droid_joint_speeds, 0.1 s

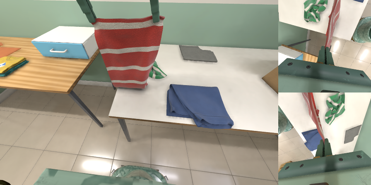R joints 148 -8 -113 51 -105 125 -82, 575 -9 375, 26 -25 -93, 96 1 27, 3. L joints 134 37 -85 83 150 -127 4, 569 201 371, 24 -9 -97, -97 0 -25, 3. Torso joints 208. Base. Head 6 51. Camera 201 8 455, 62 6 -78, 10 -100 0

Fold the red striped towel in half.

[-0.13, -0.12, -0.17, -0.29, 0.11, -0.02, -0.19, 0.99, -0.10, -0.10, -0.05, -0.20, -0.04, 0.04, -0.14, 1.00, 0.093, 0.000, 0.000, 0.00, 0.00, 0.00]
